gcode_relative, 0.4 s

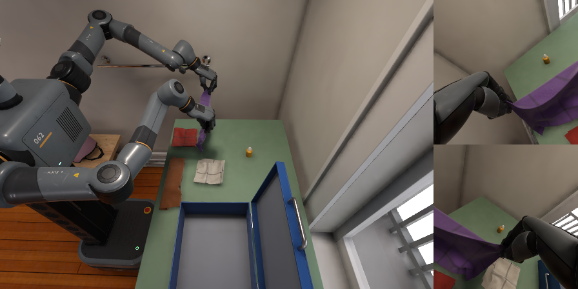R 578 188 202, -1 8 -100, 100 1 -1, 0, tips 15 39 125, 24 50 125, 6 51 126, -13 48 121. L 574 423 208, 0 -1 -100, -100 -1 0, 0, tips 15 -39 124, 24 -49 124, 6 -47 124, -13 -48 121. Base. Camera 666 -450 825, -5 65 -76, 100 5 -2

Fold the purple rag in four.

T1 G91 G1 X28.8 Y0.2 Z-19.1 A0.0 B-1.5 C0.1 S0.0
T2 G91 G1 X28.8 Y-0.5 Z-18.7 A0.1 B-1.2 C-0.1 S0.0
